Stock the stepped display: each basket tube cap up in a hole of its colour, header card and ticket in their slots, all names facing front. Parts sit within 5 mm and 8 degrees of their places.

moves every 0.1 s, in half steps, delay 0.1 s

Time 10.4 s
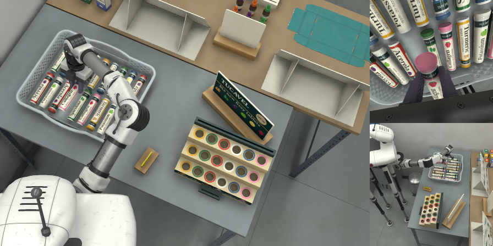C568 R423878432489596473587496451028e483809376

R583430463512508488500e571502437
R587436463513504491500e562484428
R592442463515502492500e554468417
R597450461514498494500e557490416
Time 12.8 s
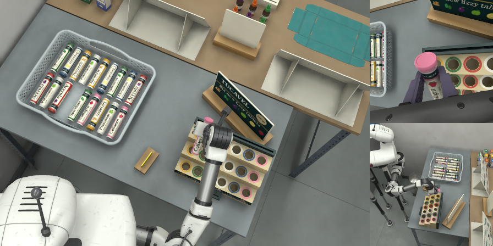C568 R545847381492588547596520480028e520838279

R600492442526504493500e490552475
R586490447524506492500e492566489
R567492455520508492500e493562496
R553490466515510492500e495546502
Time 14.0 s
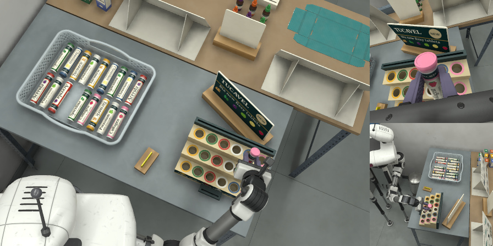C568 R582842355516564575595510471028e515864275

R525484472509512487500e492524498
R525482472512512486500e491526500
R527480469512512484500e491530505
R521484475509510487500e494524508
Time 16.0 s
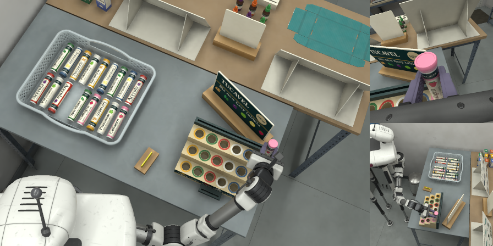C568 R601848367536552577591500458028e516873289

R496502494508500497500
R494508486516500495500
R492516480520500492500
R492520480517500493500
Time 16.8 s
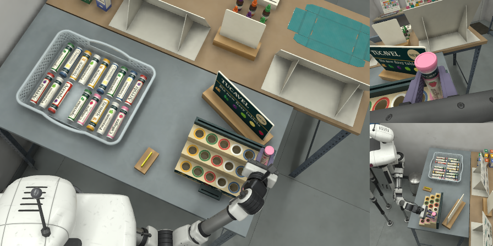C568 R599854364539539583591500458028e510886286

hold
hold
hold
R500502500499500502510
R500502500499500502507
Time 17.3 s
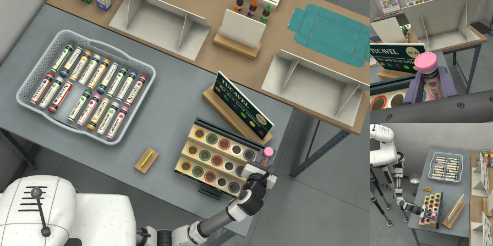C568 R599856363539539583591500458028e509887286

hold
hold
R498496495
R492492485
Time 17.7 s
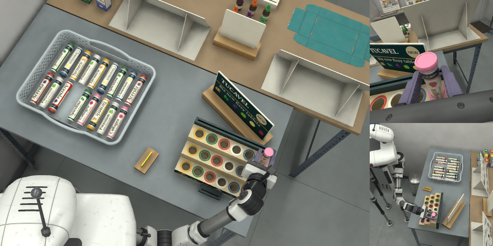C568 R599856363538540583591500458035e509887286

R486484469
R480478455
R463472457495498506500
R439472479488494516500
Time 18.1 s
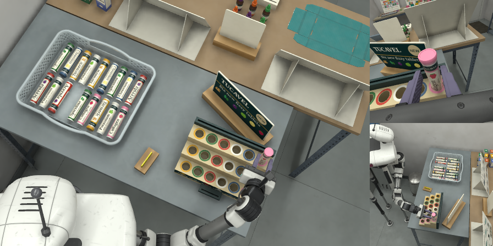C568 R596853356539540583591500458035e508887283

R419474507481490526500
R413480524476488531500
R409484536472486529500
R408488542472486526500
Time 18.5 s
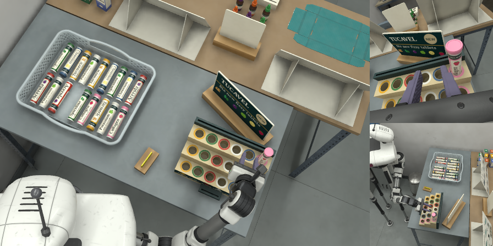C568 R580847358525557579592511463035e510881280

R406490545471484523500e527444513
R406494550469484523500e526426497
R405498553468482520500e525406486
R405502553466484519500e524404496
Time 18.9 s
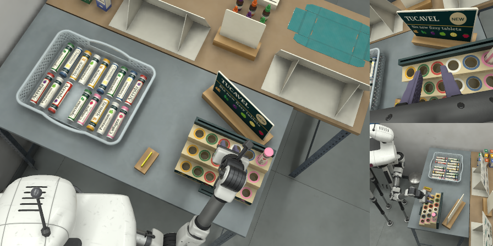C568 R561846368506575566593519470035e516869281

R405506558465484516500e523398511
R407508563464484514500e521396526
R407512566465484512500e519402543
R407514566465484512500
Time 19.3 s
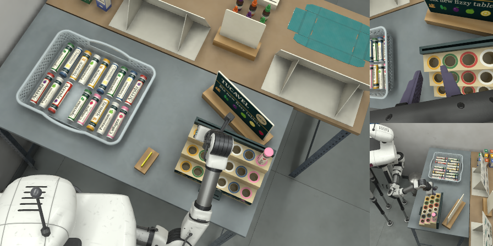C568 R542846380491588546594523475035e520849282

R410520570466486510500e511420572
R414518571468488506500e504408578
R416522568467490504500e499424589
R416526570469490505500e495450605
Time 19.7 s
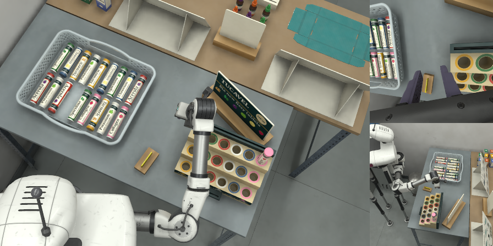C568 R524850395482596522595523478035e523831297

R419530574470492503500e486446609
R424534574470496501500e480454613
R426534573471498499500
R427538576474498498500
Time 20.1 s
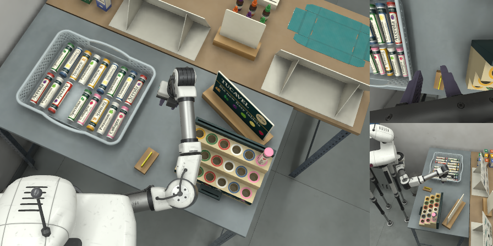C568 R507857410480598500595520478035e521820319

R429542577474498498500
R430546575477500497500
R432548576478504496500e443496612
R436552576479506497500e435498609
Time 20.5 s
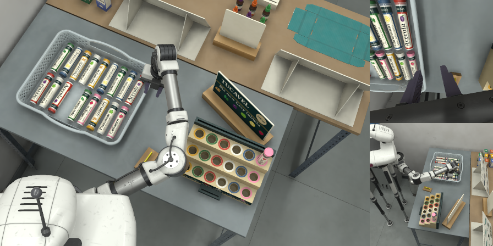C568 R493865425480596482596515475035e514820344

R438552576482508496500
R440558577485510495500
R442562578487512491500
R444566577488512492500
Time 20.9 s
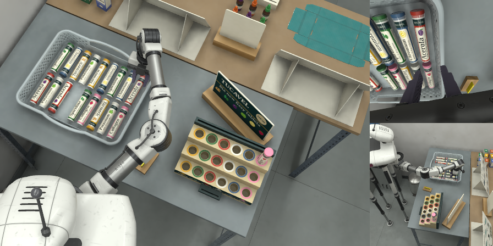C568 R481876441482594470594508468035e500823366

R450562569491512491500
R460556558495512491500
R473540540498510495500
hold
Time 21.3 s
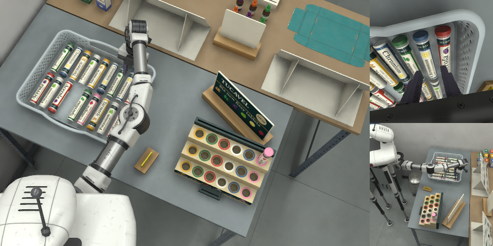C568 R471888455484593466591500459035e481832383

hold
hold
R500500500
R500514500
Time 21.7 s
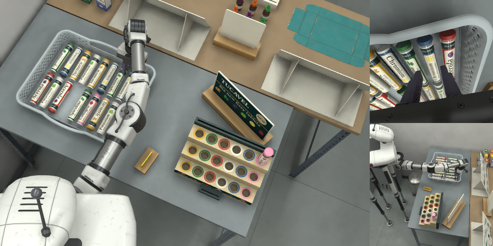C568 R470890456484593466591500458035e478833385

R500538500501496498500
R501556498
R501556498500496500500
R503550499
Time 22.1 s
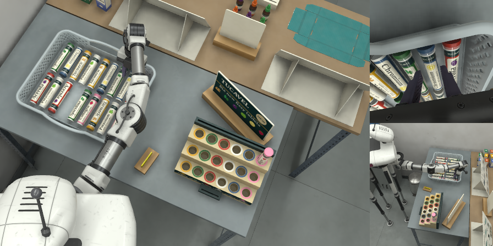C568 R470898456485593466592500460035e478836385

R500544500
R500534500
R500518500
hold
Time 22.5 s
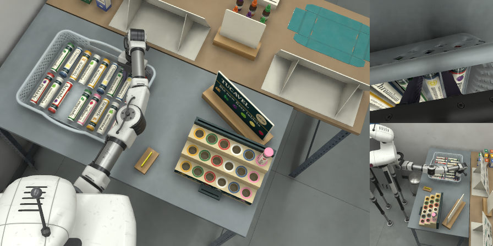C568 R471905456485593466592500461035e478841386

hold
hold
R500500500500500500465
hold
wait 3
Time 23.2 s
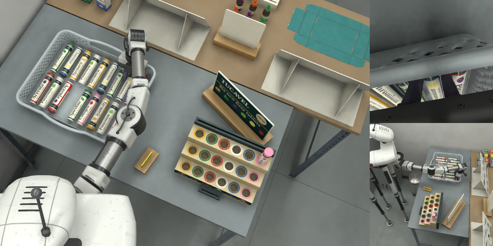C568 R471906455485593466592500461029e478841386

hold
R500482500
R500450500
R504422493501502498500
R509410482500504496500
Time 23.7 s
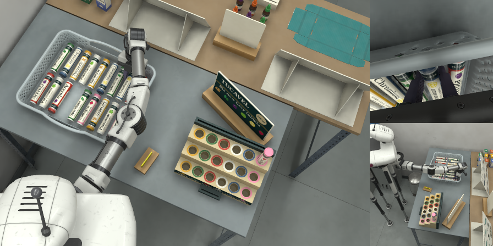C568 R471902456485593466592500461028e479839385

R519412462500508491500
R530418439500512487500
R542426423499514484500
R549428419500514482500
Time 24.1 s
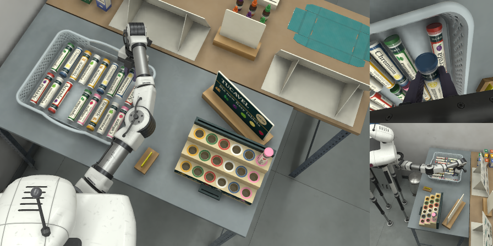C568 R474884449490594467590494456028e489827377

R552432421502510483500
R557436421503508484500
R561440421504506487500
R565442423504506487500
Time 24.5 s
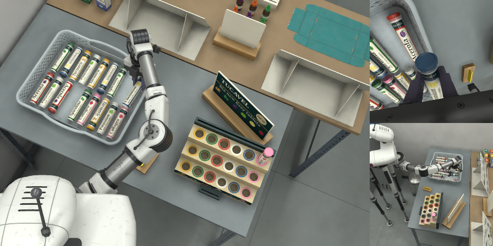C568 R484870432499595470585484449028e501814361

R569446423503502488500
R571448423505500489500
R575450425507498490500
R577452429510496489500e532492407
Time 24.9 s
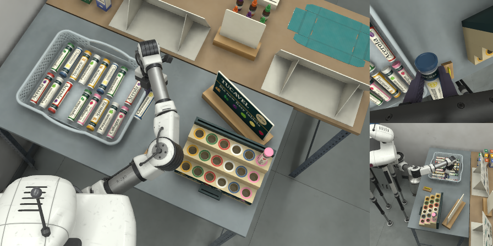C568 R498859416507596473582479447028e508804342

R579456430512494490500e541524411
R583462431511494492500e538530409
R584464432512492493500e529522409
R586466433512490493500
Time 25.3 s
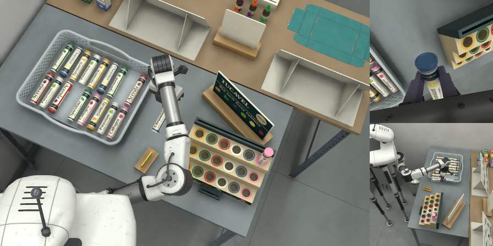C568 R514850402515597482582478448028e515805323

R588468434514488494500
R591472438516488495500
R592476440521486494500
R592478440522486495500
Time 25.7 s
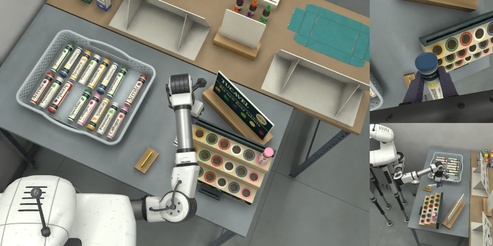C568 R532844388520598493585479452028e517807304

R593480441524486496500
R594482444527486495500
R586488453527486495500
R566492466524490496500
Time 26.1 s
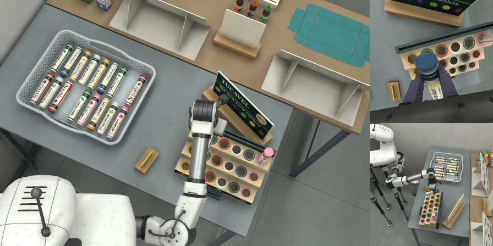C568 R551840376523597512589484458028e517813286

R550496475521492499500
R545494477519492498500e501544471
R542496478519494498500e504558478
R538498481519496498500e507566486
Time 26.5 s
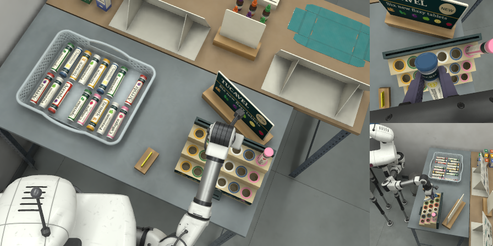C568 R562838369523593529592489462028e517822277

R535500484519496498500e505568489
R535500484519496498500e507568499
R534498485520496496500e504568500
R530498488520496496500
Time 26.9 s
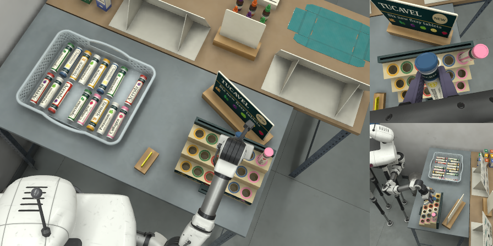C568 R570838365523588542593492464028e518835275

R526502488520498496500e499552497
R526500488520498496500e500556504
R525502490520498496500e497560505
R521502493520500496500e496554505
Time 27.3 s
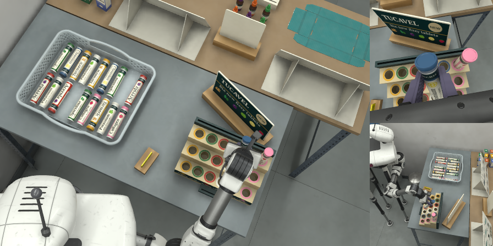C568 R576838363525580554594495465028e518847274

R516502495520500496500e495546502
R516502495520500496500e492544498
R516502495520502496500e491544500
R513502495520502496500e488550501
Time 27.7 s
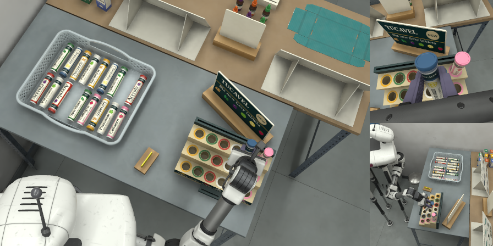C568 R580839361526571565594497465028e517857275

R511502496519502494500e488546501
R511502496519502494500e489544504
R511502496518502495500e489544508
R505504498515502496500
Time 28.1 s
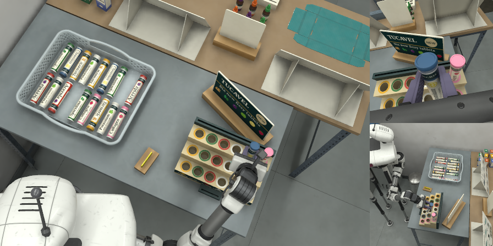C568 R582839360530561573593499463028e515866275

R504502500513502497500
R503502499511502496500
R503500499510502498500
hold
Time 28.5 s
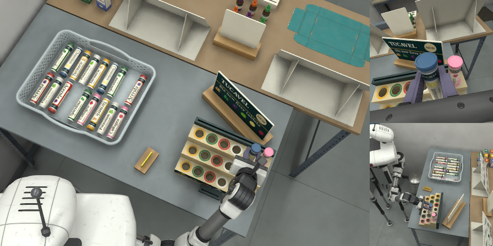C568 R584840360532553578592500462028e513873276

R500500500
hold
hold
R509514522497500496500
R519528543495502496500
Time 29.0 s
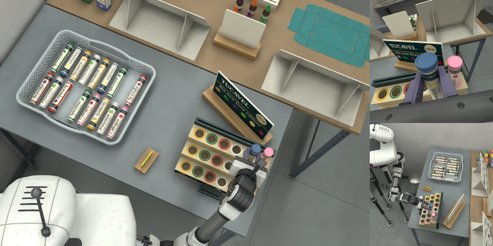C568 R584840360533551579592501461028e512874276

R521534553
R518528540
R513518529
R510508521
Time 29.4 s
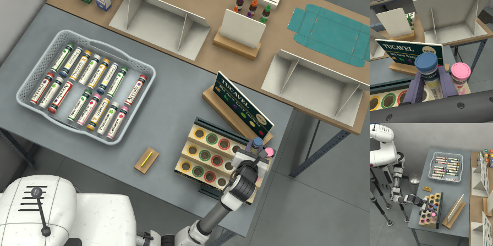C568 R587846369535552578592498461028e513875281

R507504517
R505504513
R503502508
R501502503
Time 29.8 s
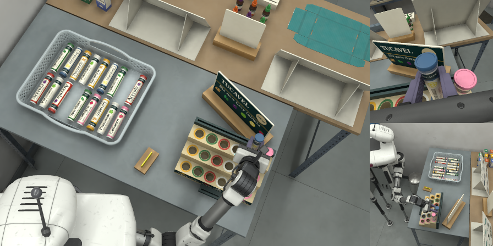C568 R589848372535552578592498460028e514875283

R496504494508500497500
R494508486516500495500
R492514480520500492500
R494518481517498493500
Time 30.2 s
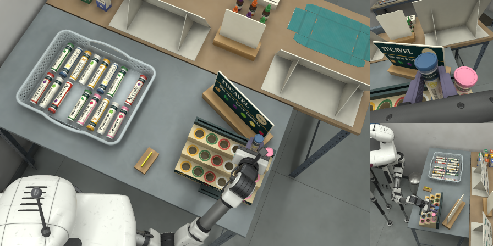C568 R589849371536548580592498460028e512879282

R495524487511498496500
R497528496505498498500
R497524501500498500500
R500518500500498500500
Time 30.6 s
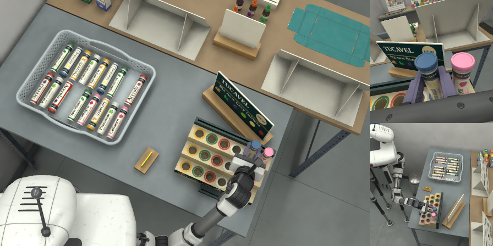C568 R588853369537539584592498461028e507887281

hold
hold
hold
R500500500500500500510
R500500500500500500506
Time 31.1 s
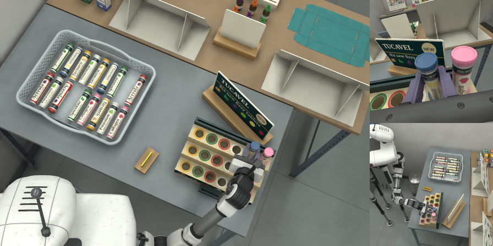C568 R588856369536539585592498462028e506889281

hold
hold
R501500498
R496496489
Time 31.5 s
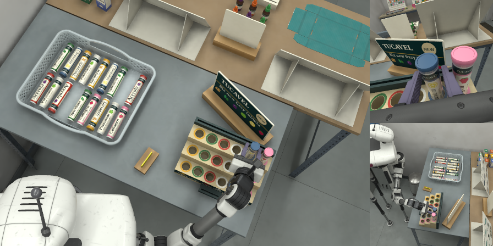C568 R588856369536539585592498462037e506889281

R491490478
R484480461e492510498
R473476451497500501500e492516507
R442476469492498512500e497508505
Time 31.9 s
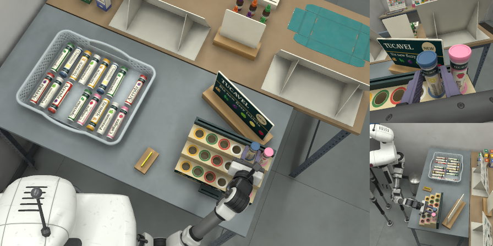C568 R586854364536539585592498462034e505889280

R412480497486498524500
R393488523481496531500
R386496537478492531500
R384502550476490531500
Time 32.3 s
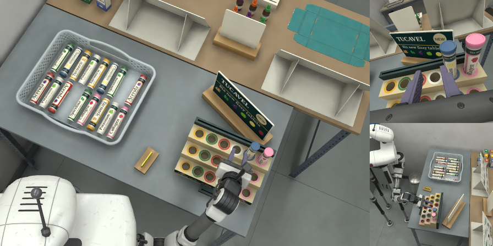C568 R571850362529550581592508462034e506889280

R386506555475488528500
R389512559476488526500
R392514561477486524500e527462522
R395518564478486523500e527454518
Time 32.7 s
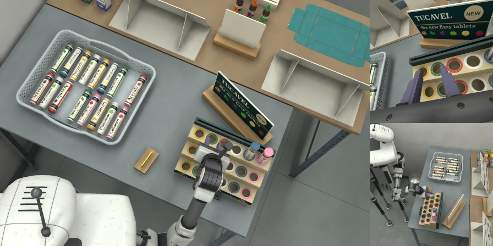C568 R548850373512567574592520467034e511883284

R397518565477486520500e528448520
R399520566479486516500e527452536
R402522568478486514500e529444532
R404526569478488514500e526448546
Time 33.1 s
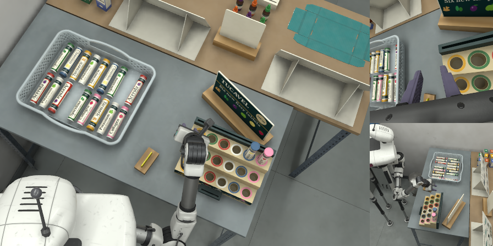C568 R527854387496578562592528471034e516874289

R407526568479488512500
R407526570479490510500
R409526571479490510500
R411528572480490508500
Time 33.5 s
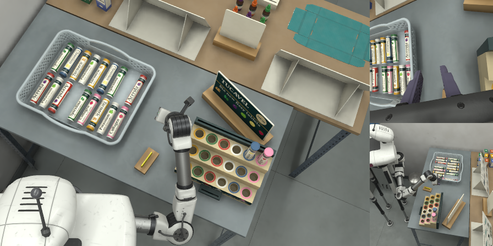C568 R508859401484586549591531474034e521865301

R414530571479492506500
R415530574480492504500
R415528574481494502500
R416530575481494502500
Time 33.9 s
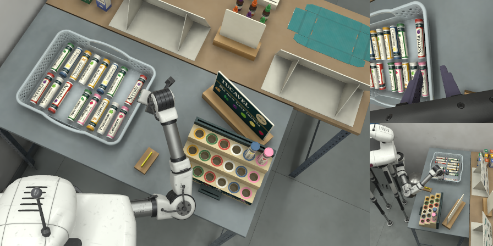C568 R490865416478591535591532475034e521859321

R419532574480496499500
R419532574480498499500
R419532574481500497500
R421532575482500496500
